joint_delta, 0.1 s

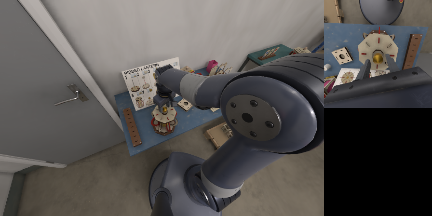R joints -46 21 95 0 65 163, 330 283 212, 0 -1 -100, -89 45 0, 46. Torso joints 503. Base. Camera 7 179 716, 52 19 -83, 35 -94 0

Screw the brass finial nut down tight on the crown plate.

R499429509500529501500 B500500500
